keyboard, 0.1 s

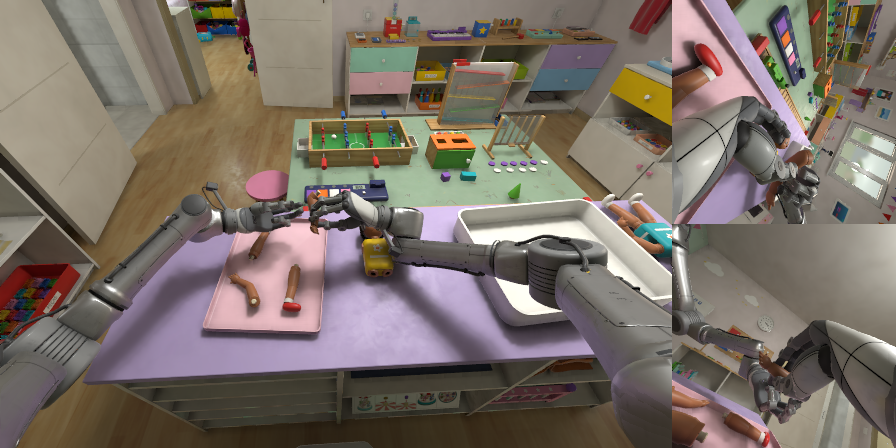R -45 502 496, -94 35 -1, -35 -94 1, 14, tips 16 37 133, 26 67 135, 7 67 134, -11 46 60. L -111 504 550, 95 -33 2, -26 -80 -53, 41, tips 14 -22 134, 25 -79 135, 7 -79 135, -11 -44 71. Base. Head -3 46. Camera 1389, 0 72 69, 100 0 0

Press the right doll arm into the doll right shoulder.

R> x14 L> d2 r1 x1
